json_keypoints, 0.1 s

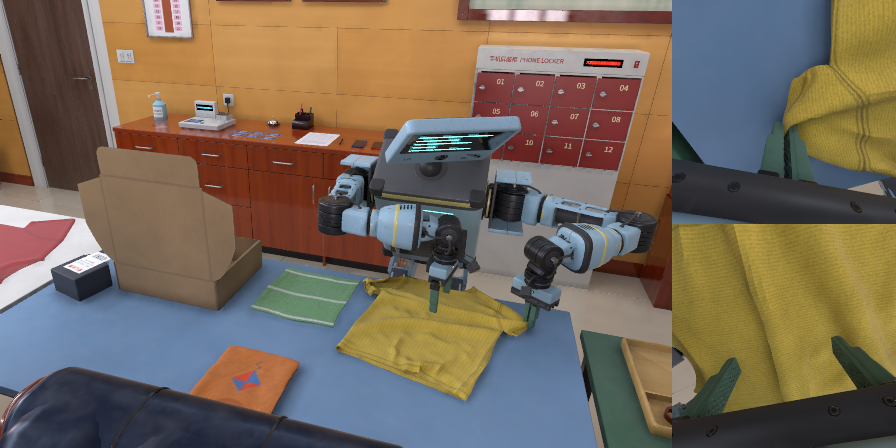R 404 90 803, 0 0 -100, 98 -20 0, 103. L 408 328 781, 1 0 -100, -57 -82 -1, 4. Base. Camera 1572 163 1536, -87 -28 -41, -32 95 1
{"right": {"points": [404.0, 90.6, 923.1, 343.8, 102.7, 802.9, 464.6, 77.8, 803.2]}, "left": {"points": [407.3, 327.3, 900.6, 401.1, 318.0, 780.6, 414.7, 337.5, 780.7]}, "base": [0.0, 0.0, 0.000]}

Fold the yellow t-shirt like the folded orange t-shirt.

{"right": {"points": [403.5, 80.7, 955.0, 345.9, 95.5, 834.9, 461.4, 65.4, 835.2]}, "left": {"points": [407.2, 327.4, 900.7, 402.0, 319.6, 780.6, 413.3, 336.0, 780.7]}}
